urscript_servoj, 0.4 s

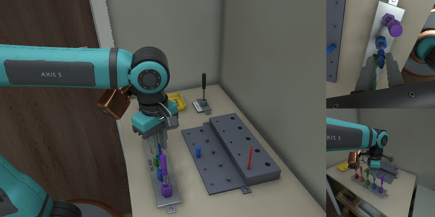R joints 9 -22 120 0 82 -129, 424 -57 132, 1 0 -100, -87 -50 -1, 19. Camera 363 -569 597, 13 82 -56, 97 -21 -8
servoj([0.1588, -0.3911, 2.1009, 0.0031, 1.4236, -2.2548])
rq_move(212)

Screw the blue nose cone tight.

servoj([0.1570, -0.3863, 2.0974, 0.0004, 1.4313, -2.9170])
